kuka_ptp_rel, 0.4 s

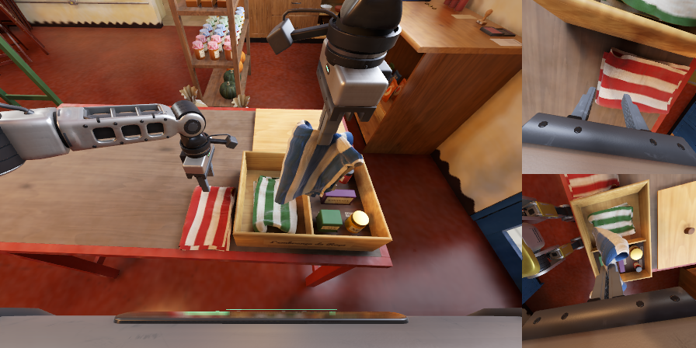R joints 123 35 -106 118 115 -81 -12, 350 -104 1120, 0 0 -100, 100 -3 0, 3. L joints 74 37 -97 94 80 -77 -34, 428 156 869, -9 0 -100, -100 4 9, 47. Torso joints 477. Base. Head 0 54. Camera 113 0 1340, 58 0 -81, 0 -100 0

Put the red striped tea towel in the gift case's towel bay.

R: PTP_REL {A1 -0.46, A2 -7.58, A3 0.31, A4 -0.81, A5 0.42, A6 3.28, A7 6.34}
R: GRIP(1.6)
L: PTP_REL {A1 -2.74, A2 -2.28, A3 -0.64, A4 -4.71, A5 -0.90, A6 2.17, A7 -1.90}
